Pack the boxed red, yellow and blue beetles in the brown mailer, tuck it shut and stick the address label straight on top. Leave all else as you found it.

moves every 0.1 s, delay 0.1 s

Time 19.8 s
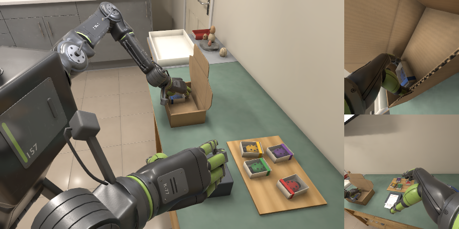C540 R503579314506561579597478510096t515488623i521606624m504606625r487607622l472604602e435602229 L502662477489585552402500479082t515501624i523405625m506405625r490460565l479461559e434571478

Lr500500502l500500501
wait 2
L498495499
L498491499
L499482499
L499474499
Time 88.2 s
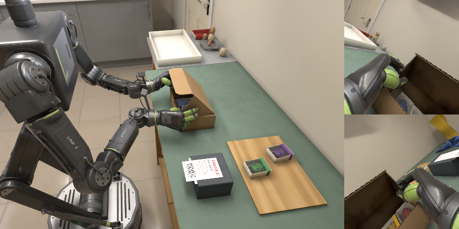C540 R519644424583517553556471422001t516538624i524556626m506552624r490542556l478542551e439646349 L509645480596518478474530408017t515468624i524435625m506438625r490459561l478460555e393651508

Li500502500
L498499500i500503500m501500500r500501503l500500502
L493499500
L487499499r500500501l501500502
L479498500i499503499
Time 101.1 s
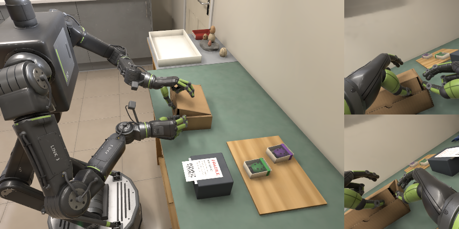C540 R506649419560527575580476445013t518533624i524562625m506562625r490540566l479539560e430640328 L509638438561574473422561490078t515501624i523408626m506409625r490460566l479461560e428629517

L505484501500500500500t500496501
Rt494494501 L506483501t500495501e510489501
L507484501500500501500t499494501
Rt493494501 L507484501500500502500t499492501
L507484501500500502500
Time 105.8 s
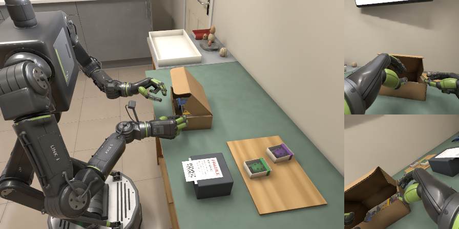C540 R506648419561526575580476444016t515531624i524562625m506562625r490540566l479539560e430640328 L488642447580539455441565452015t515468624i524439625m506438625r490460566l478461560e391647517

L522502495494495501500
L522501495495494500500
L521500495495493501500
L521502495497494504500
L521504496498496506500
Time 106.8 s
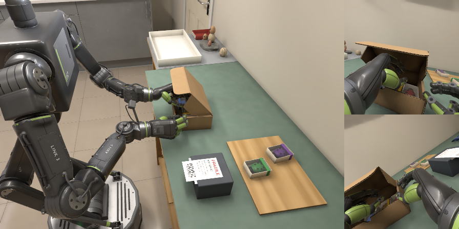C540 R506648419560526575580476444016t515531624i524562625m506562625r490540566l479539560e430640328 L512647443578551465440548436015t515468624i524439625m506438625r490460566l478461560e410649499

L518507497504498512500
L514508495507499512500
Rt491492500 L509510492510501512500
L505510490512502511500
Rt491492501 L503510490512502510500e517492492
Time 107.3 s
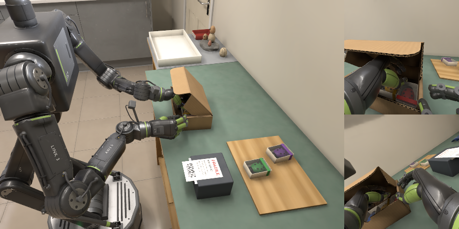C540 R506648419560526575580476444016t515531624i524562625m506562625r490540566l479539560e430640328 L520653440565571473431541440015t515468624i524439625m506438625r490460566l478461560e420646492

L501510493509502507500
L500509496505501504500
L500506499
Rt491493500 L499504502
L499503505
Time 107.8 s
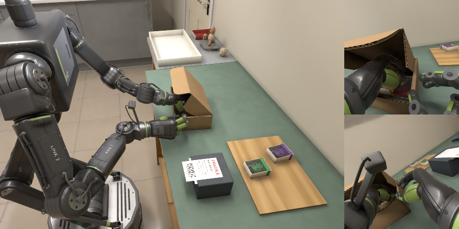C540 R506648419560526575580476444016t515531624i524562625m506562625r490540566l479539560e430640328 L520657437558579480426540446013t516466624i524439625m506438625r490460566l478461560e424645490

L499502507
L500502509t497503500
L499502510t497503501
L499502509t496504501
Rt492493501 L499502508t495504501
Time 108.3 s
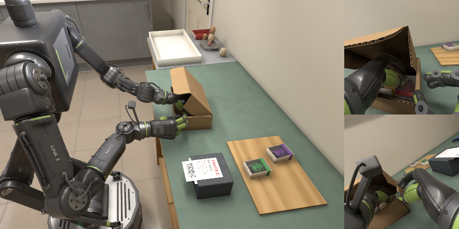C540 R506648419560526575580476444016t515531624i524562625m506562625r490540566l479539560e430640328 L520658440558579480426540446013t518466624i524439625m506438625r490460566l478461560e423645493

L499502506t494504501
Lt494505501
L499502503t493505500
hold
Lt492506500
hold
Lt493513501i500493500m500493500
L498501502499499500500t493528500i500481500m500481500
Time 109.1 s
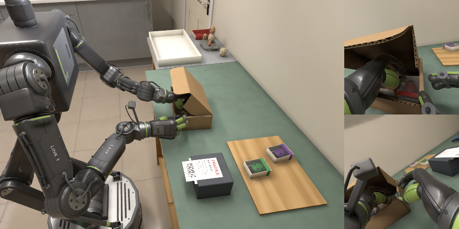C540 R506648419560526575580476444016t516531625i524562625m506562625r490540566l479539560e430640328 L520657441558579480426540446014t516467624i524438625m506438625r490460566l478461560e422645493

L497500502497499500500t493544497i500471500m500471500
L496499500495498501500t494552494i500473500m500473500
L496500499493497502500t495549491
L495502497492497502500t494540489
L495502497492497501500t493530489i500498500m500497500
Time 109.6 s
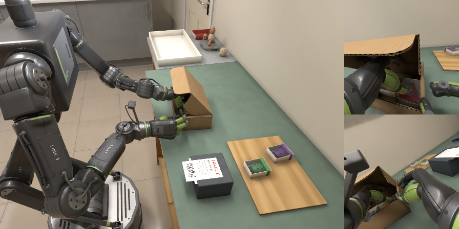C540 R506648419560527575580476445015t516532625i524562625m506562625r490540566l479539560e430640328 L520654442559577475428535440091t517510623i524404626m506404626r490460566l478461560e421646492

L496501499492498500500t494514493m500499500
Rt492493500 L498496500493499500500t500490504e498501501
L498497501494499501500t503481507e500499502
L498498501495500502500t504479508
L498499501495501502500
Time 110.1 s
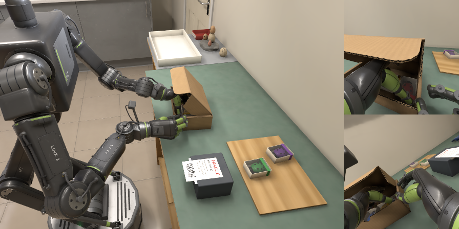C540 R506648419560527575580476445016t516531624i524562625m506562625r490540566l479539560e430640328 L518654440557575466429524434093t513510623i524403626m506403626r490460566l478461560e420646492

L499499500495501502500
L499499500495500503500t501497500
L498500500495500503500
L498500501495501502500t500500499
L498500501495501502500
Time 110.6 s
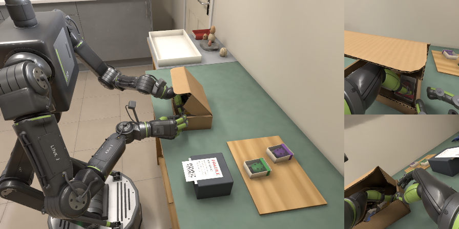C540 R506649419560527575580476445016t516531624i524562625m506562625r490540566l479539560e430640328 L518655440554574459428516433086t515503625i524403626m506403626r490460566l478461560e419647492

L498499501495501503500
L499499501496502502500
L500500502496504501500
L499501502497507501500
L499501503497508501500
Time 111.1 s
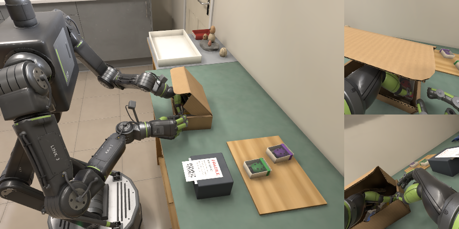C540 R506649419560527575580476445016t516531624i524562625m506562625r490540566l479539560e430640328 L517655440549572451424508436086t515504624i524403626m506403626r490460566l478461560e419646496

Rt492494500 L500501504498509501500
Rt492494501 L500502504498509501500
L500502504497509501500
L499501503497509501500
L499501503498509500500
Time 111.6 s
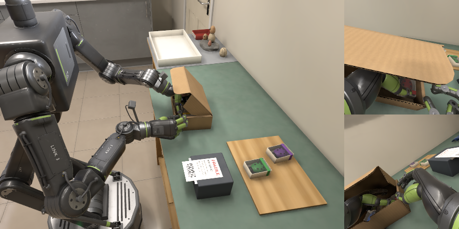C540 R506648419560527575580476445015t516531624i524562625m506562625r490540566l479539560e430640328 L517656441539570440414503449086t515504624i524403626m506403626r490460566l478461560e419643504

L499502502499509500500
L500502501501510500500
L500503498504513498500
L499505496507515498500
L498505495509514498500e514484512
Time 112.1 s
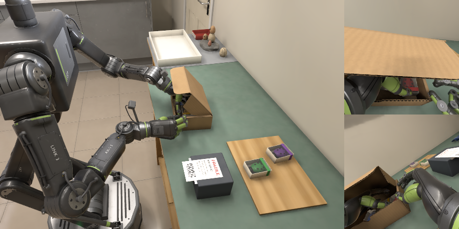C540 R506649419560527575580476445015t516532625i524562625m506562625r490540566l479539560e430640328 L517658440527571435406506467086t515504624i524403626m506403626r490460566l478461560e422638511

L499505494509512500500
L499507493509507503500
L499508493509502505500i500505500m500506500
L499506494507500505500i500511500m500512500
L499503496504499503500i500511500m500512500
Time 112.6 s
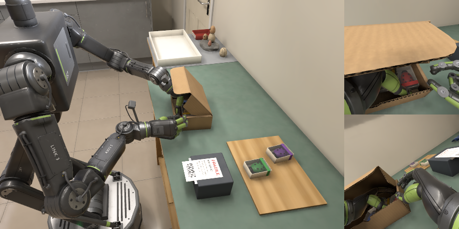C540 R506649419560527575580476445015t516531625i524562625m506562625r490540566l479539560e430640328 L516662437514582445402505482083t515504624i524406626m506406626r490460566l478461560e429633510

Rt492494500 L500501499502499501500t500496501i500499500m500499500
Lt500489501i500499500m500500499r500500498l501500498
L499500500t500484500i499503500m500503499r500500497l501500497
Lt500483500i499507500m500506499r500500497
L499500501t500487500m500508499r500500497l501500497
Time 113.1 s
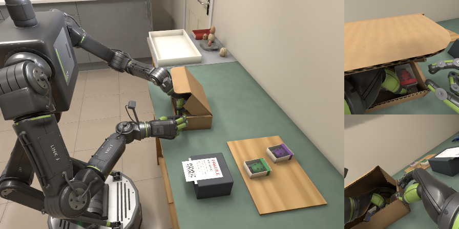C540 R506649419560527575580476445015t516531624i524562625m506562625r490540566l479539560e430640328 L517663437513584447402504481071t515497625i524411626m506411625r490460564l479461558e430633509

L499499502t500486500i500507500m500509499r500500497
L498499505r500500497l501499498
L498499507r500500497l500500498
L499499508l500500498
L499499507r500499497l500500498
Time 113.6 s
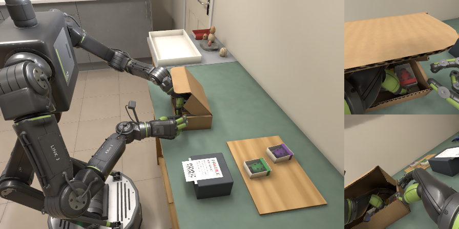C540 R506649419560527575580476445016t516531624i524562625m506562625r490540566l479539560e430640328 L516663439513584447402504481070t515497625i524412626m506412625r490460559l479461554e429633511

L499499507
L499499505
L499499503r500499498l500499499
hold
hold
Lt500489500i499504500m500506500r500499500
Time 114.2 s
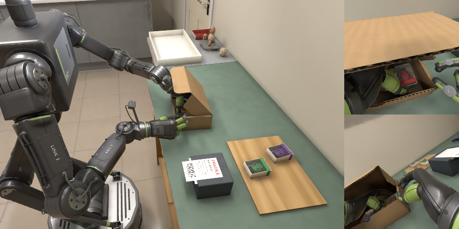C540 R506649419560527575580476445016t516531624i524562625m506562625r490540566l479539560e430640328 L516663441513584447402504481072t515498625i524411625m506411625r490459557l479459552e428633512

Lt500496500i500501500m500502500r499500500
Lt500501500i500499500m500499500r500501500
Lt500503500i500497500m500497500
Lt500504500i500495500m500495500
Rt491495500
Lt500500501i500498500m500498500r500499500
Rt491495501 Lt500499500
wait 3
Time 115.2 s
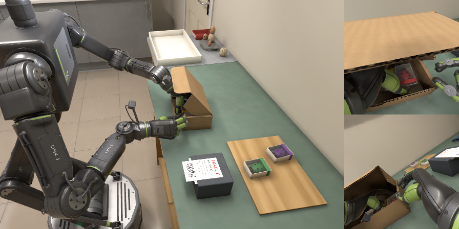C540 R506648419560527575580476445015t516532625i524562625m506562625r490540566l479539560e430640328 L516663441513584447402504481079t515500625i524407625m507406625r491458557l479459552e428633512

Rt491494500 L499497501499500500500
L499495502497499499500
L499492504493496497500i500498500m500498500r500501502l500500502
L499491504491493495500t500501500r500502503l500501503
Rt492493500 L499491503491489496500r500501506
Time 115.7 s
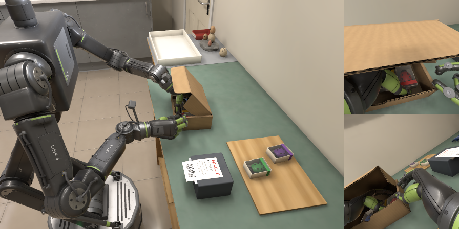C540 R506648419560527575580476445015t516532625i524562625m506562625r490540566l479539560e430640328 L516660442520578441403506475081t515501625i524405626m507405625r491460559l478460553e425635513

L500491501492485498500t500501500l501502503
L500492500492483499500e490516483
L500493499493483499500t500497500i500503500m500504500r499500504l500500505
L499493500491486500500t500496500i500502500m500503500r499500503l500499503
L498492501489490500500t500497500i500503500m500503500l500499502
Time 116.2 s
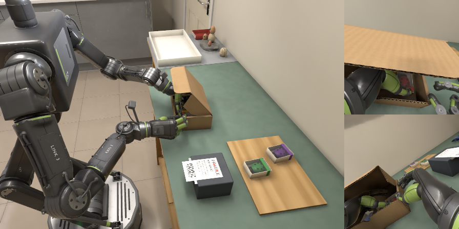C540 R506649419560527575580476445016t516531624i524562625m506562625r490540566l479539560e430640328 L517656442538569438414502449077t515499625i524407626m507407625r490460566l479461559e419643505

L494488502488495497500t500496500i500502500m500503500
L490485503488499494500t500501500i499500500m500501500
L486483503489500492500t500501500i499500500
L483483503490500490500
Rt491494501 L481484502492501489500
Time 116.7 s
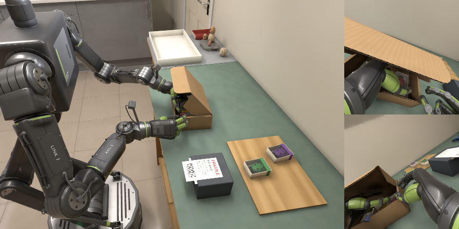C540 R506649419560527575580476445016t516531624i524562625m506562625r490540566l479539560e430640328 L512648442548550428416501445075t515498625i523408625m507409625r490460566l479461559e408648505

L479487502495501489500i501500500e473507505
L477490501498500489500e472507503
Rt491494500 L475492501499500490500e470507500
L474493501501501491500
L475494501503502491500
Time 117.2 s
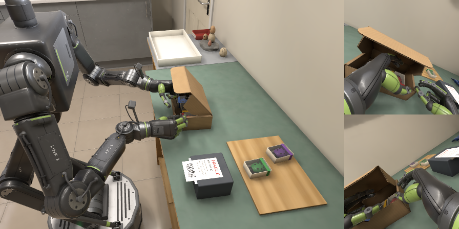C540 R506648419560527575580476445015t516532624i524562625m506562625r490540566l479539560e430640328 L500642443555538426417515446075t515498625i524408626m507409625r490460566l479461559e393651507

L475495500506502492500
L474495499508503493500
L475495498510503494500
L476494498511504495500
L477491500512505495500
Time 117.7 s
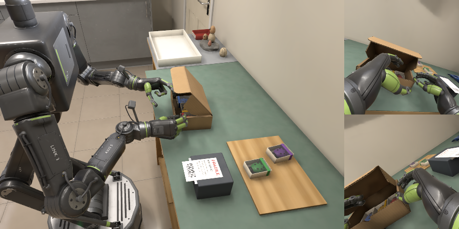C540 R506648419560527575580476445015t516532624i524562625m506562625r490540566l479539560e430640328 L487640442556543429417533455075t515498625i524408626m507409625r490460566l479461559e382650510

L479487501512505494500
L482482499511506494500e506487523
L487476496512507495500e518486524
L498466493513506495500e537486519
L508458490514506495500
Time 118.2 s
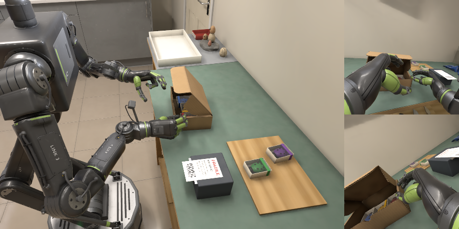C540 R506648419560527575580476445015t515532624i524562625m506562625r490540566l479539560e430640328 L479629441554553435418550473075t515498625i524408626m507409625r490460566l479461559e389644521

Rt492493501 L518456493514504496500
L525457499514502498500
L533463505515498499500
L539472508515495500500e554470496
L542486504515493502500e548474488
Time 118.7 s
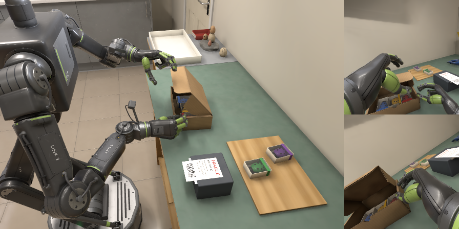C540 R506648419560527575580476444015t516531625i524562625m506562625r490540566l479539560e430640328 L494609442555567451419557488075t515498625i524408626m507409625r490460566l479461559e421631522

L541498497515492504500e542481480
L531509491512494504500
L521515488510496503500
L509518492
L501516497502499500500
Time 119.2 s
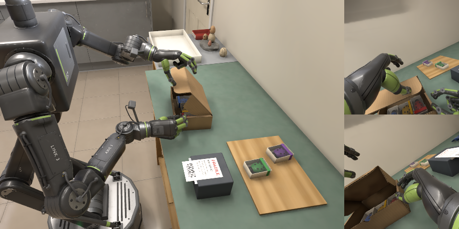C540 R506648419560527575580476445016t516531625i524562625m506562625r490540566l479539560e430640328 L509615439554579471416554492075t515498625i524408625m507409625r490460566l479461559e434626513

L497511501
L498506501
Lt499500500
Rt492493500
hold
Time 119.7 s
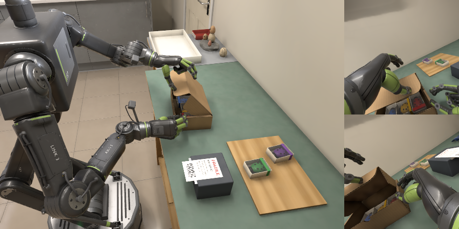C540 R506649419560527575580476445016t516531624i524562625m506562625r490540566l479539560e430640328 L509618439554579471416554492075t516498625i524408625m507409625r490460566l479461559e433628513

hold
L499503500t499500499
L499507500500500499500
L501512500t499501499
L503516500500500498500t499501500
L504517501
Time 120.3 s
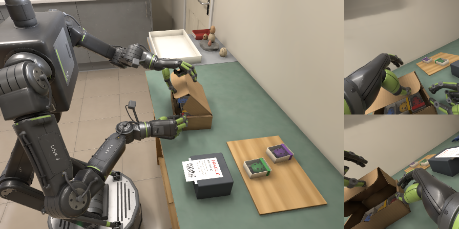C540 R506649419560527575580476445016t516531624i524562625m506562625r490540566l479539560e430640328 L510624439555578471417555492077t515499624i524408625m507409625r490460566l479461559e430631513

Rt492494500 L505517501500500498500e493506502
L505517501500500497500e493505501
L504518501500500497500e491507500
L501518500500500496500t499497501e489509499
Rt492494501 L498518500500500496500
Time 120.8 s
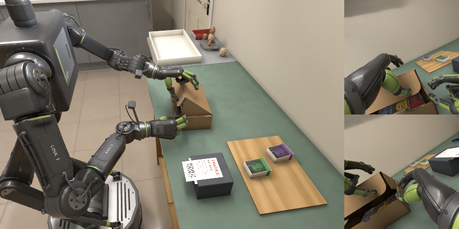C540 R506649419560527575580476445016t516531624i524562625m506562625r490540566l479539560e430640328 L512632439558576471419559492078t515501624i524408625m507409625r490460566l479461559e426634513

L496518500500500496500
L494517500500499495500t500496500
L495515500500499496500t500496500
L496511500500500497500t500496500
L498506500t500495501
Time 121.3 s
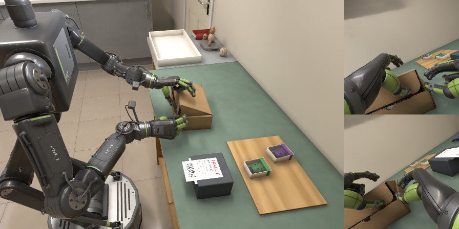C540 R506649419560527575580476445015t516531624i524562625m506562625r490540566l479539560e430640328 L509640439563573472423564492077t515500624i524408625m507409625r490460566l479461559e419640513

Lr501500501
hold
L501499500t500495500
Lt500498500i500505500m500505500
L501499500500500500500t501500500r499500500
L500500500500500501500t500501500i500505500m500505500
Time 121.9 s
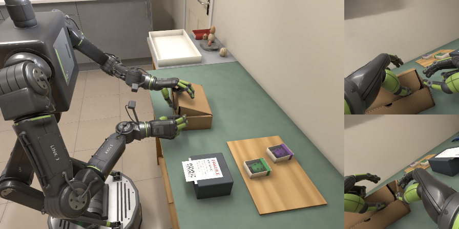C540 R506649419560527575580476445015t516531624i524562625m506562625r490540566l479539560e430640328 L509641439562573472423563493073t515500624i524412625m506413625r490460566l479461559e418640513

Rt491494501 L498501500500500503500i500505500m500505500
L497502500500500504500t500494501i500501500m500502500
L496503500499500504500t500491501i499502500m500502500r500500498l500500499
L495503500499500505500t500490501i499502500m500502500l500500498
R499502499 L493502500499499506500t500493500r500500497
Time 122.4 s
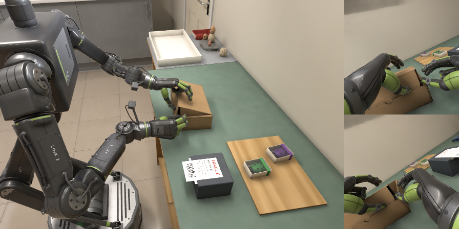C540 R506648419560527575580476445015t516531625i524562625m506562625r490540566l479539560e430640328 L507642438557577471418557492063t515494625i523416625m506417625r490459565l478461558e419639513

R499501498 L492501500499499506500t500494500i500502500m500503500
R497496494 L491502499499500507500t500495500i500503500m500504500
R496489489 L490503499499500508500t500493499i500505499r500500499l501500499e503496503
R497483484t494496499 L490507499500500507500t500501499i501499500m500498500r500500502l500500502e501497503
R499479481t502501499 L491512499500500506500l500500502e498500502
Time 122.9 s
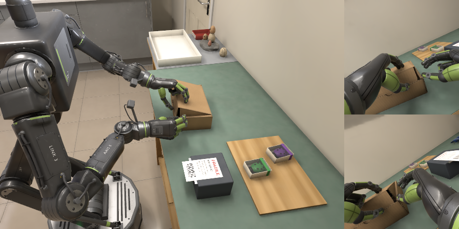C540 R505645415560527575580476445021t508526625i524562625m506562625r490540566l479539560e429637323 L503645438547583471412547491053t515485624i523421625m507416626r490459564l479461557e420638514

R500481482t506504499 L493515500
R500485486t506505500 L495516500500500502500i500499500r500501501
R500491493 L496515500m499504500
R500496498 L496513500m499505500
L498505501m499506499
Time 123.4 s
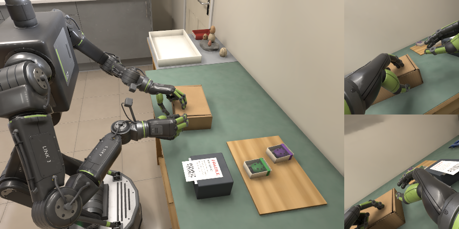C540 R506638409560528575580476445016t515531625i524562625m506562625r490540566l479539560e429631317 L500652438544585470410544491059t515489624i524417625m506414626r490460566l478461559e417640513

L499497501m500506499
L499488501500500500500m500506499
L499482500m500502500
L499483500m500498501
L499490501
